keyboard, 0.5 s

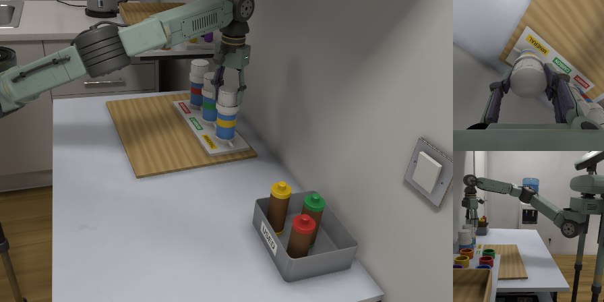R 44 481 1061, 0 100 0, -87 0 50, 56. Base. Camera 652, 4 53 85, 100 -8 0

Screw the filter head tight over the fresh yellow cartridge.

> z11
